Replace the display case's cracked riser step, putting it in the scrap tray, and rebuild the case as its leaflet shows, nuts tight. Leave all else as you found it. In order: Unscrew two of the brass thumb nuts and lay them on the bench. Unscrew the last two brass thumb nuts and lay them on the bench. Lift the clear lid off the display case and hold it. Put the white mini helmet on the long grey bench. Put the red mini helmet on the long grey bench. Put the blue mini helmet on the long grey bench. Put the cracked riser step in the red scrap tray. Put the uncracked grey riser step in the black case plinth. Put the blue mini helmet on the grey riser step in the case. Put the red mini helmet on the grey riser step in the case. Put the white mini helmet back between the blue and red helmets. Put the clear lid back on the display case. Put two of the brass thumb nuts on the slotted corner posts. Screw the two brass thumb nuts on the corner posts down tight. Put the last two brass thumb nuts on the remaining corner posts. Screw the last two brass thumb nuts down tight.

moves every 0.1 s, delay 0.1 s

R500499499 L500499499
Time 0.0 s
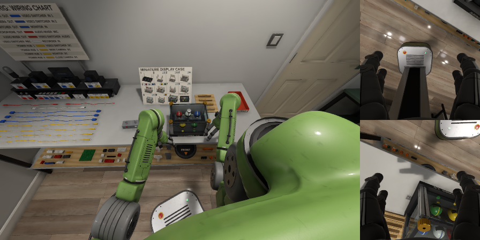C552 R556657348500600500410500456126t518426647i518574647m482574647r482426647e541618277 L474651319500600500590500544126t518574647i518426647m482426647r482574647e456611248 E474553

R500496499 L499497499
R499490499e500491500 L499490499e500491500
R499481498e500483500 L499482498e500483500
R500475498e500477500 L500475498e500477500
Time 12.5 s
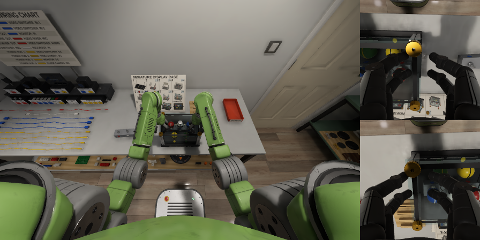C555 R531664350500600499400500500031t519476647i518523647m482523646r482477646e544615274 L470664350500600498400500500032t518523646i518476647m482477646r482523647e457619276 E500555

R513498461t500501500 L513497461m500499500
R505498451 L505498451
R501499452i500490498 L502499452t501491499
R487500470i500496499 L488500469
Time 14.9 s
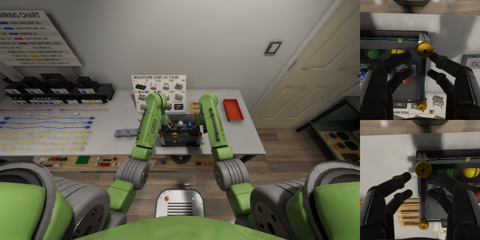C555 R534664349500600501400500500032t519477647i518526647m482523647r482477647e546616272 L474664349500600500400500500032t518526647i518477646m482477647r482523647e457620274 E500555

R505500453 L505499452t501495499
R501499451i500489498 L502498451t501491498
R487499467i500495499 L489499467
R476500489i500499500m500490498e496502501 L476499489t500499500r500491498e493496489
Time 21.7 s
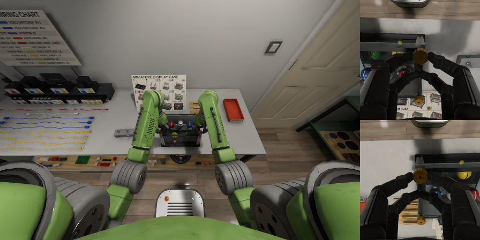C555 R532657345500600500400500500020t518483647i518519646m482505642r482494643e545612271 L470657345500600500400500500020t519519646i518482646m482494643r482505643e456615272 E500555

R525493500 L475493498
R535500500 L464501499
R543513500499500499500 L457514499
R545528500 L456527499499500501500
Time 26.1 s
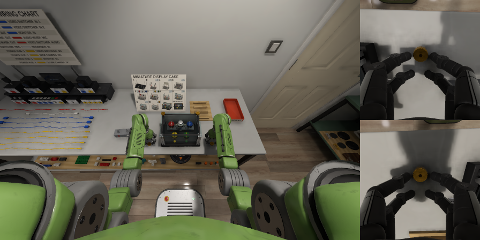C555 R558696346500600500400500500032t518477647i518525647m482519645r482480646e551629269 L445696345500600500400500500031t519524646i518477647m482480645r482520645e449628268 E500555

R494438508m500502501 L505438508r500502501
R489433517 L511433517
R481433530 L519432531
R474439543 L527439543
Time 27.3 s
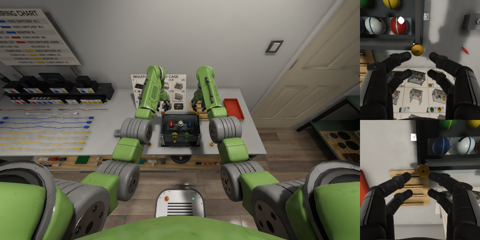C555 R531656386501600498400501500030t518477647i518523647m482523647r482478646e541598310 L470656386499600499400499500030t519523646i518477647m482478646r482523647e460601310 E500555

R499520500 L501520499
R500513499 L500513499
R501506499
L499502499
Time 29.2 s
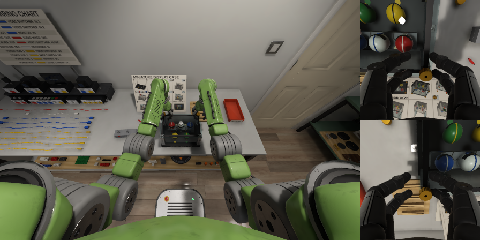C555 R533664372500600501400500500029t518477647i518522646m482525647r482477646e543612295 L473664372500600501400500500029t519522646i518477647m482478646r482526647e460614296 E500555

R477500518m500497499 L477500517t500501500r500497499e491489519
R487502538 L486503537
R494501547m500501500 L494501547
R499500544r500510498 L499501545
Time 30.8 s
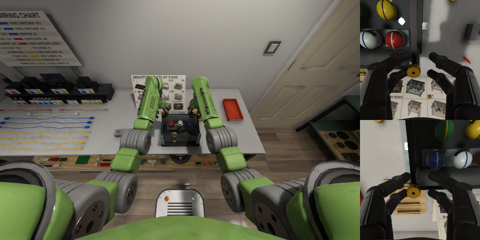C555 R526665383501600499400501500032t519474647i518523646m482523647r482474647e538605308 L467664383501600499400501500033t519523646i518474647m482474647r482522647e457607308 E500555

R513497528r500504499 L513498528
R524497508t499509499r500501500 L525498507i500509498m500501500
R523498480t500503500 L523497480
R513497461 L513495461i500501500
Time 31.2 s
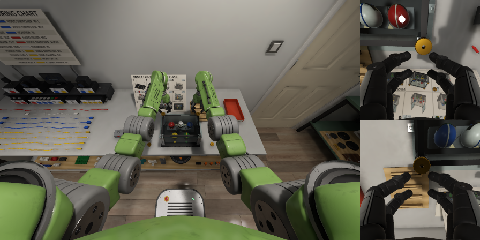C555 R534664386500600500400500500030t518478647i518524647m482523647r482477646e543603307 L474664386500600500400500500032t518525647i518477646m482478647r482523647e462604308 E500555

R506498451i500499500 L505498450
R501498452i500491499 L501499452t501491499
R487500469i500497500 L488500468t500497500r500496499
R475501491i500499500m500491498 L476500491r500491498
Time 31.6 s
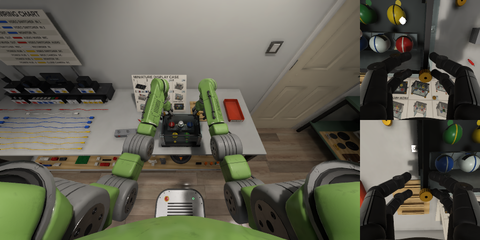C555 R533663372500600501400500500029t519478647i518523647m482525647r482477647e543611295 L473663372500600501400500500029t519522647i518477646m482477647r482525647e460613296 E500555

R477502518m500497499 L477501518r500497500
R487502537m500499500 L486503537
R495500546 L494501546
R499500544m500501500r500510498 L499500544m500509498
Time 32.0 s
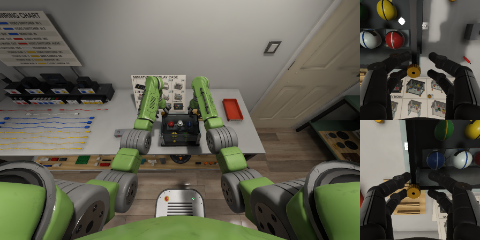C555 R527664383501600499400501500032t520475647i518523647m482523647r482474647e538604308 L467664383501600498400501500033t518522647i518474647m482474647r482523647e457607308 E500555

R513497528t499502499r500504499e505488522 L513497528m500504499
R524497508t498508498r500501500e512503505 L525498507i500509499m500501500e513492508
R523498480t499503499 L523499480
R512496461t500501500 L513495461i500501500
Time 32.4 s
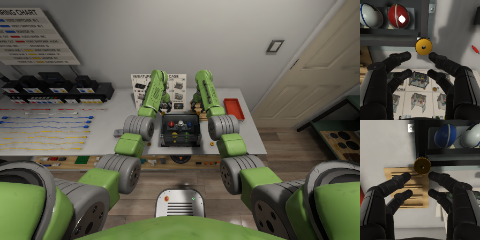C555 R534663386500600500400500500031t518477646i518524647m482523647r482477647e543603307 L474663386500600500400500500031t518524647i518477647m482477647r482523647e462603308 E500555

R505499450 L505498449
R501499452t500499500i500491498 L502498451t501492498
R487500470i500497499m500496499 L488500469
R475501492m500491498 L475501491r500491498
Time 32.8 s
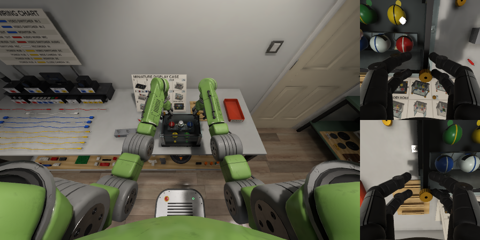C555 R533662372500600501400500500030t518477646i518523646m482525647r482477647e543610295 L473662372500600501400500500029t518523647i518477647m482477647r482525647e460612296 E500555

R477502518m500497500 L477502518r500497499
R489502536 L488503536t500501500r500500499
R503500542 L503500542
R512500537r500509498 L511500536m500508498r500501500
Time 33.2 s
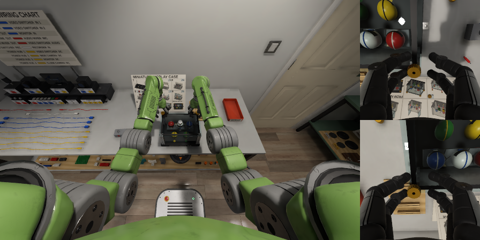C555 R528663383500600499400500500031t518476647i518523646m482523647r482474647e539604307 L468663383500600499400500500031t518523646i518477647m482474647r482523646e458607307 E500555

R511498520t500501500 L511498519m500503499
Rr500501500 L505497504
R501497495 L501497496
hold
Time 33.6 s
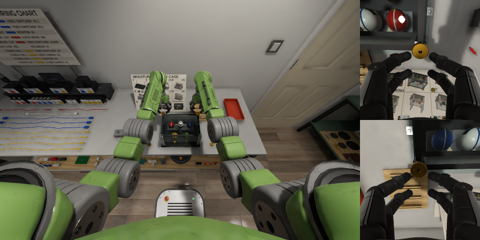C555 R531663387500600500400500500030t518477646i518523646m482523647r482477647e541602309 L471663387500600499400500500030t518523646i518477647m482477646r482523646e460604310 E500555

hold
hold
R501501502 L500502501
R501501502 L500502501
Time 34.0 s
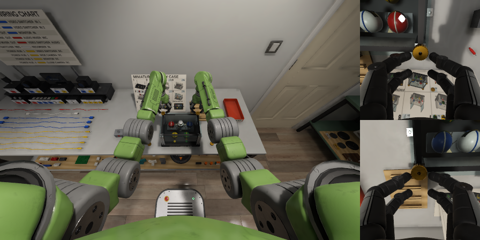C555 R531663388500600500400500500030t518477647i518523646m482523647r482477647e541602311 L471663387500600500400500500030t518523646i518477647m482477646r482523646e460604311 E500555

L500500500
R500499498
hold
hold
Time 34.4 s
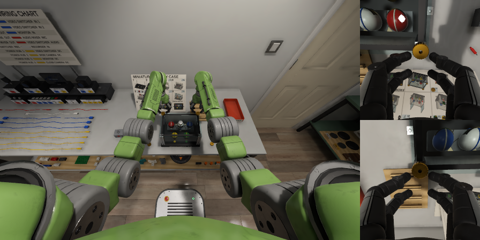C555 R531663388500600500400500500030t518477647i518523646m482523647r482477647e541601311 L471663388500600500400500500030t518523646i518477647m482477646r482523646e460604311 E500555

R506499502 L507499502
R512499502 L514499503
R512499486 L513499487
R508500466 L508499467t500499500
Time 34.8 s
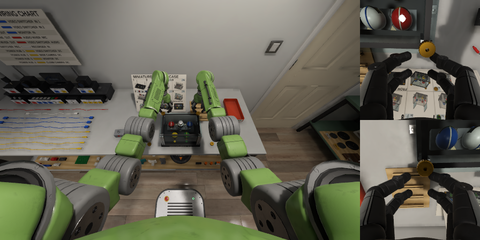C555 R534663387499600500400499500034t518477647i518526647m482523647r482477647e543602309 L475663387500600500400500500034t518527647i518477647m482477646r482523646e462604310 E500555

R505500452 L504499451500500500500t501495499
R501498451i500490499 L502498449t501489498
R488498467i500496500 L488498466t500495499
R476500488i500499500m500491498e495502496 L476500488t500499500r500490498e489497494
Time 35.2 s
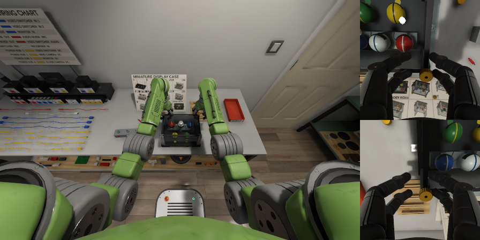C555 R533663372500600501400500500030t518477647i518522647m482525647r482477647e543610295 L473662372500600501400500500029t518522646i518477647m482477646r482526647e460613296 E500555

R477501517m500497499e488491522 L476501517t500501500r500496499
R487502538 L486503538r500499500
R495501547m500501500 L494502547
R499499545m500501500r500509498 L498499545m500508499
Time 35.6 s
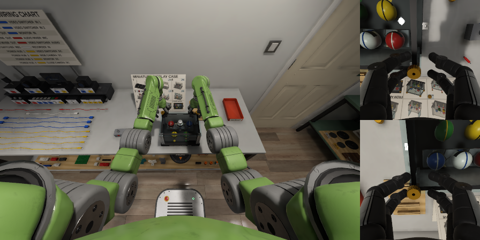C555 R527663383501600499400501500032t519474647i518523647m482522647r482474647e538603308 L467663383500600499400500500033t518522646i518474648m482474647r482523646e457606308 E500555

R513497527 L512498527
R524496506t499509499r500501500 L525498506i500509498m500501500
R523498480t500503499 L524497479i500503499
R513497461t500501500 L513496460
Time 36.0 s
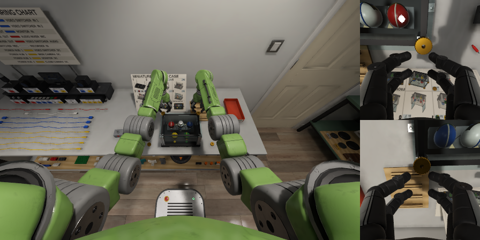C555 R534662386499600500400499500031t518478647i518525647m482523647r482477647e543601308 L474662386500600500400500500031t518524647i518478646m482477646r482523646e462603308 E500555

R506498451t500499500 L505498450
R501499453i500491498 L502499452i500499500
R487500470i500497499e495511481 L488500469e492506478
R475501491i500499500m500491498 L475500491r500491498
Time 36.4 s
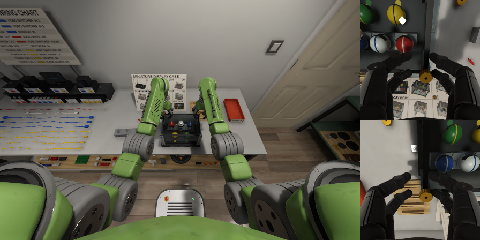C555 R533662372500600501400500500029t518477647i518523646m482526647r482477647e543609295 L473662372500600501400500500030t518523646i518477646m482477646r482526647e460612296 E500555

R477502517m500497499 L477501518
R487503536m500499500 L487502537r500499500
R494500546 L494501546
R498499543r500510498 L497501541m500508498
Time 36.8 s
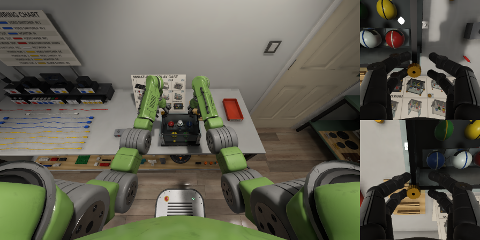C555 R526664383501600499400501500032t519474647i518523647m482523646r482474647e538604308 L467663383500600499400500500034t518523646i518473647m482475647r482523646e457606308 E500555

R506496520r500504499 L505498518m500503499
R511497495t499509498 L512498494i500509499m500501500
R510497484 L511498484
R506496489t500501500 Li500501500
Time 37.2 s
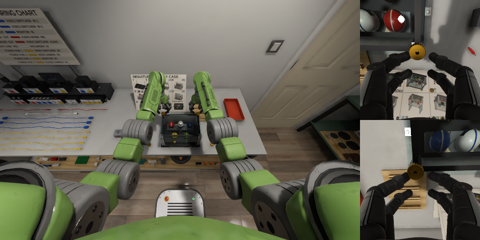C555 R531663385500600500400500500030t518477646i518523647m482523646r482477647e541603307 L471663385500600500400500500029t518523646i518477647m482477646r482523647e460605307 E500555

L502498496
hold
hold
hold
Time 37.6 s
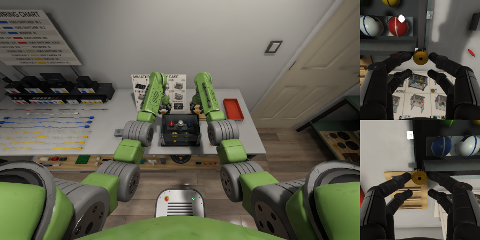C555 R531663386500600500400500500029t518477647i518523647m482523646r482477647e541603309 L471663385500600500400500500030t518523646i518477647m482477646r482523647e460605309 E500555

Rt500505500i500495500m500495500r500505500 L499499499t500495500i500505500m500505500r500495500
R500498497m500490500 Lt500490500
Rt500505500i500495500m500495500r500505500 Lt500496500i500505500m500505500r500495500
Rt500500499i500499500m500495500r500505500 Lt500502500i500501500m500505500r500495500
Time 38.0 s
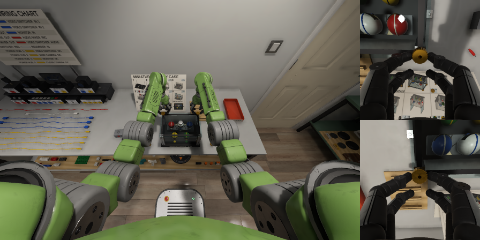C555 R531663385500600500400500500023t518480647i518520647m482516647r482482647e541603308 L471663385500600500400500500023t518519647i518479647m482482646r482518647e460605308 E500555

R500500499t500500499m500497500r500505500 Li500500499m500505500r500495500
Rt500506498i500493498m500494498r500505498 Lt500494499i500506498m500504499r500496499
Rt500512496i500484494m500487494r500512494 L500499499t500487496i500515495m500511495r500489495
Rt500518494i500476490m500481490r500518491 Lt500482493i500523491m500518491r500482491
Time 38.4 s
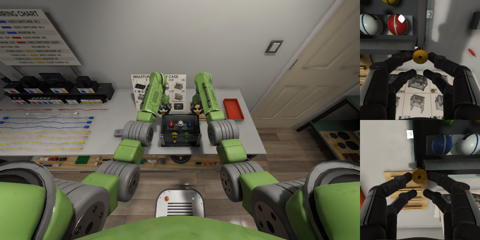C555 R531663385500600500400500500022t518481646i518519647m482509644r482489644e541603308 L471663385500600500400500500022t518519647i518481646m482489645r482512645e460605308 E500555

R500497499t500517493i500475489m500484491r500516492 L500497498t500482493i500525490m500517492r500483492
R500494499m500488495r500512495 L500494498t500482493
R500491498r500511495 L500491498
R500489498 L500489498
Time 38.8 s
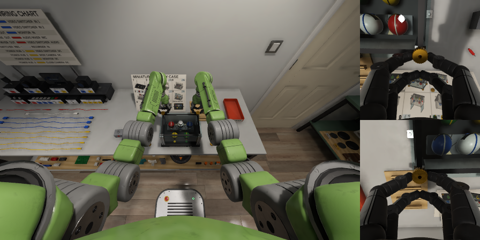C555 R531661385500600500400500500020t518482646i518518646m482505643r482494643e541602308 L471661385500600500400500500020t518517646i518481646m482495642r482506642e460604308 E500555

R500488498 L500488498i500525489
R500489499 L500490499
L500494499
R500497499
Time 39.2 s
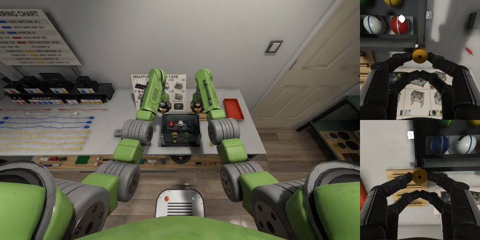C555 R531658386500600500400500500020t518482646i518518646m482505643r482494643e541601309 L471658385500600500400500500020t518517647i518481646m482495642r482506642e460603309 E500555

L500498499
hold
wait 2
R500498497 L499498498
R500498496 L499497497
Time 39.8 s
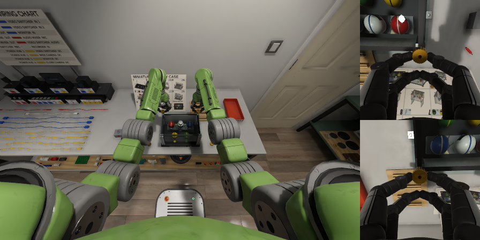C555 R531658385500600500400500500020t518482646i518518646m482505643r482494643e541600308 L471658385500600500400500500020t518517647i518481646m482495642r482506642e460602309 E500555

R499498497
L500498497
hold
hold
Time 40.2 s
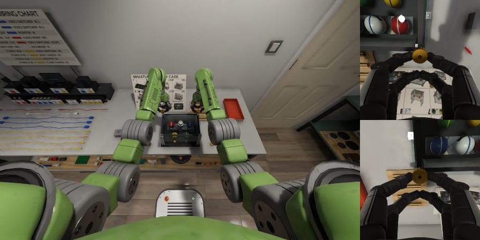C555 R531657385500600500400500500020t518482646i518518646m482505643r482493643e541601308 L471657385500600500400500500020t518517647i518481646m482495642r482506642e460602308 E500555

R504494495 L497496495
R508491491 L493492490
R515492484 L486493481
R523496477 L479497472
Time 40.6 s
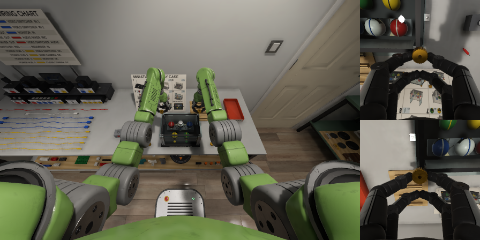C555 R534655382500600500400500500020t518482646i518518646m482505643r482493643e542601304 L468655381500600501400500500020t518517647i518481646m482495642r482506642e458604304 E500555

R532501468 L470501463499500500500
R538508463 L465505458
R541522461 L464519457e485518463
R539536463 L467533460e487520462
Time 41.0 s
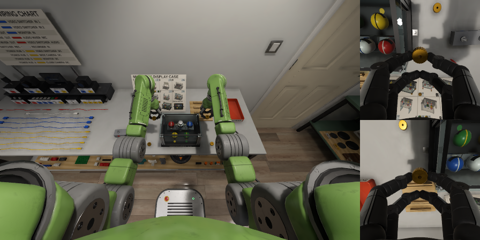C555 R548659369500600501400500500020t518482646i518518646m482505643r482493643e549609292 L455658366500600501400500500020t518517647i518481646m482495642r482506642e452611290 E500555

R533548470 L473547468
R525554477499501499500 L481554477
R515554486 L489555487
R508551492 L495552494
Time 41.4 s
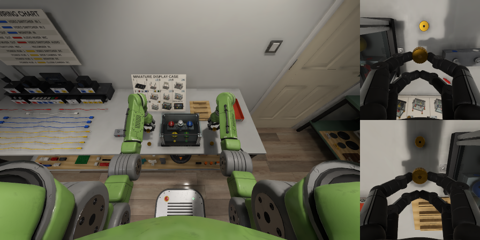C555 R559680359500600500400500500020t518482646i518518646m482505643r482493643e552621282 L446679356500600499400500500020t518517647i518481646m482495642r482506642e449621280 E500555

R503544497 L498546497
R500537498 L500539498
R499528499 L500530499
R499521499 L500522499
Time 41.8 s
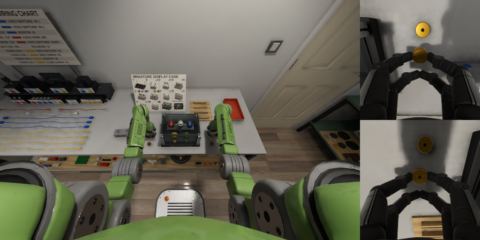C555 R560696358500600499400500500020t518482646i518518646m482505643r482493643e553626281 L446696355500600499400500500020t518517647i518481646m482495642r482506642e449627279 E500555

R500513500 L500514499
R500508498 L500508499
R500503499 L500503500
hold
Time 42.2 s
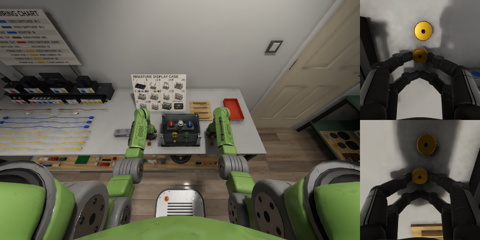C555 R560700358500600500400500500020t518482646i518518646m482505643r482493643e553627282 L446701356500600499400500500020t518517647i518481646m482495642r482506642e449628279 E500555

hold
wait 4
R500499500
hold
hold
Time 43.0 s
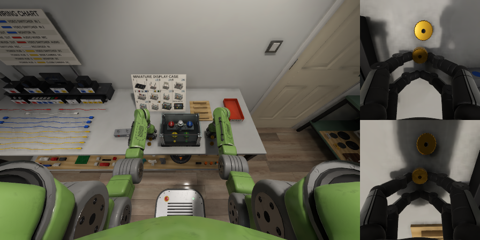C555 R560700358500600500400500500020t518482646i518518646m482505643r482493643e553627282 L446701356500600500400500500020t518517647i518481646m482495642r482506642e449628279 E500555

hold
R499499499500499500500t500508497i500487495m500494497r500506497 Lt500491497i500513496m500506498r500494498
Rt500499500i500499500m500499500r500501500 Lt500501500i500501500m500501500r500499500
R500499499i500501500m500501500r500499500 Li500499500m500499500r500501500
R500498499t500499500i500502500m500502500r500499500 Lt500501500i500499500m500499500r500501500
R500494499500501500500t500499500i500502500m500502500r500498500 L500498499t500501499i500498499m500498499r500502499
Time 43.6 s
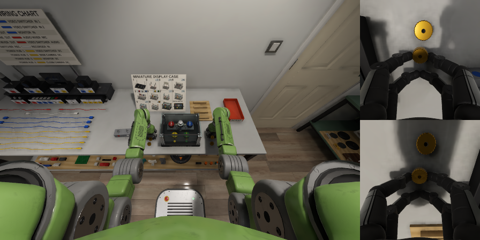C555 R560700358500600500400500500024t518480647i518520647m482506643r482492643e552627282 L446700356500600500400500500024t518520647i518480647m482493643r482507643e449628279 E500555

R500487499t500498500i500502500m500502500r500498500 L500497499t500502500i500498500m500497500r500503500
R500474499t500492500i500507500m500515502r500487502 L500494498t500508500i500492500m500486502r500513502
R500460499t500490500i500509500m500520503r500482503 L500490498t500510500i500490500m500481503r500518503
R499447499t500493500m500518503r500484503 L500485499t500507500i500493500m500483503r500517503
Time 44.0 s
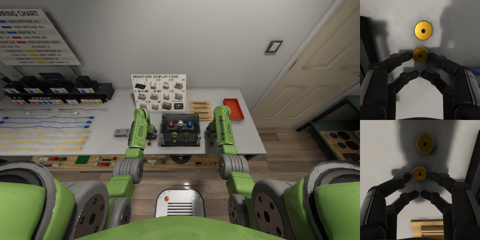C555 R560693358500600500400500500034t518475647i518525647m482514644r482485644e552624281 L446699355500600500400500500034t518525647i518475647m482485644r482515644e449628279 E500555

R496440499r500490502 L500481500m500489502r500511502
R489436500m500505501r500495501e497479508 L499477502
R480437502m500503500r500497500e494474510 L498473505e500494504
R466444504 L497469508r500502500
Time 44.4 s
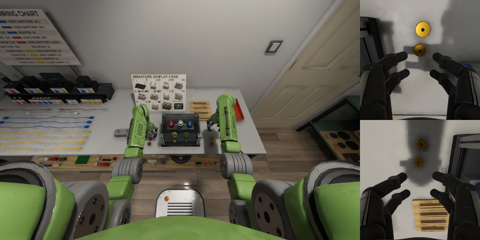C555 R557669359501600501400501500044t518470647i518530647m482528647r482472647e551616283 L445691357500600500400500500044t518530647i518470647m482471646r482528646e449626280 E500555

R454456504 L496469511m500499500
R443471505 L495468514r500501500
R437484507 L494467515
R435494507 L494467515
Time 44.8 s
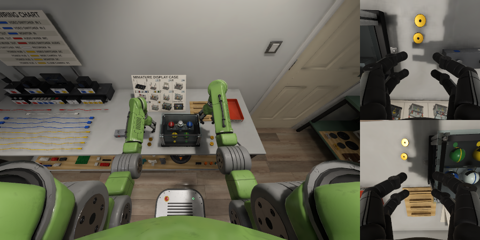C555 R537654361501600500400501500045t518470647i518530647m482530647r482470647e543607287 L444679362500600500400500500044t518530647i518470647m482470646r482530647e448621286 E500555

R436498506 L494467515
R441499505 L495468513
R449500504 L497469509
R460503503 L498471506
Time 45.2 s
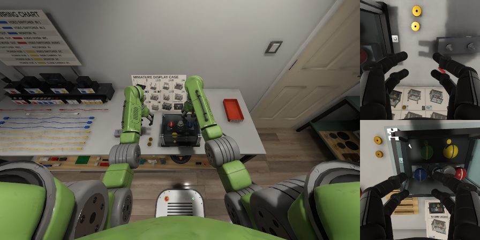C555 R512653364501600499400501500045t518470647i518530647m482530647r482470647e533603292 L442666367500600500400500500044t518530647i518470647m482470646r482530647e447614292 E500555

R473508502 L499475503
R485515501 L500481501
R494519500e497514502 L501485500
R499517499 L502491499
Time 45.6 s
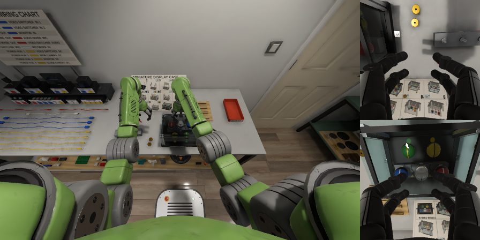C555 R501657365501600499400501500045t518470647i518530647m482530647r482470647e530605294 L441656369500600500400500500044t518530647i518470647m482470646r482530647e447610294 E500555

R501512499 L501495499
R501505499 L501497499
hold
hold
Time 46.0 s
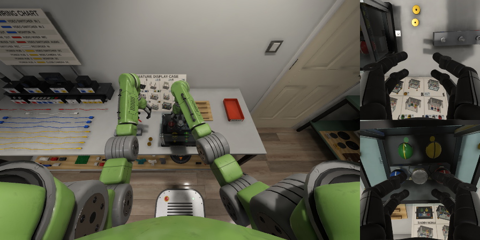C555 R501661365501600500400501500045t518470647i518530647m482530647r482470647e530606294 L441653369500600500400500500044t518530647i518470647m482470646r482530647e447608294 E500555

hold
hold
hold
R502500498 L501499499
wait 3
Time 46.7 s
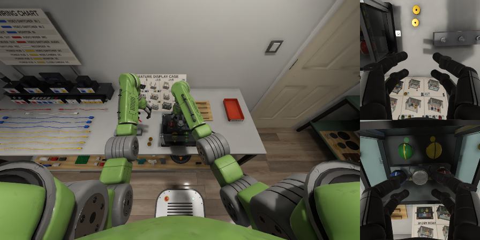C555 R501661365500600500400500500045t518470647i518530647m482530647r482470647e530607294 L441654369500600500400500500044t518530647i518470647m482470646r482530647e447608294 E500555

Rt500506500i500494500m500494500r500506500 Lt500498500i500502500m500501500r500499500
R501499499500499501500t500511500i500488500m500489500r500511500 Lt500490498i500513497m500513497r500487497
Rt500512500i500487500m500488500r500512500 Lt500498500i500502500m500502500r500498500
R501499499501500500500t500506500i500494500m500495500r500505500 Lt500493498i500510498m500510498r500490498
Rt500509496i500485494m500486495r500514495 Lt500503500i500496501m500496501r500504501
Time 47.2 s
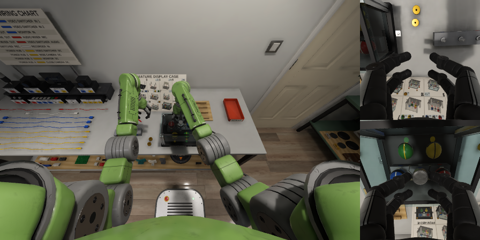C555 R501661365500600500400500500024t518480647i518521648m482520647r482481647e530607294 L441654369500600500400500500032t518524646i518476646m482476646r482524646e447608294 E500555

R500499498500500500500t500523489i500466482m500469484r500531484 Lt500503501m500496501
Rt500534480i500452467m500457470r500543470
R501499499500501500500t500535479i500452466m500466475
Rt500536478i500451465m500467476r500533476
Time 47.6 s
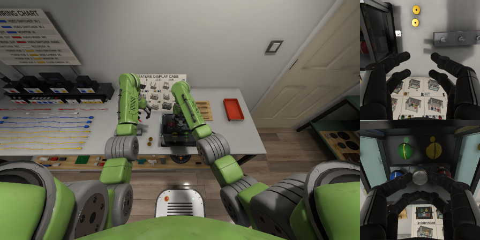C555 R501661365500600500400500500020t518482646i518518646m482505640r482495640e530607293 L441654369500600500400500500037t518527647i518474646m482474646r482526646e447608294 E500555

R501497499500500500500
R501491499e499499503 Le500490500
R502483499 L502499499
R507474499 L507499498
